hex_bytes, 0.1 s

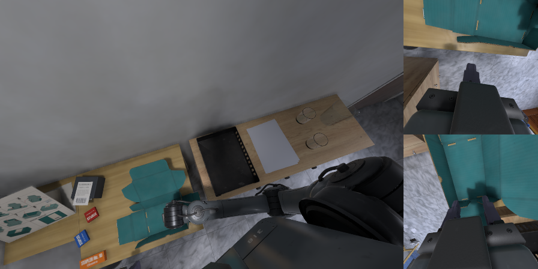R -126 816 -67, -17 98 -5, -30 0 95, 54. L -276 848 -272, 14 96 24, 95 -21 25, 0. Base. Head -37 69. Camera 971, 0 93 36, 100 0 0

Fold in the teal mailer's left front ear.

7E68008758008008006D47E67EE873800800800FF1800800800800800
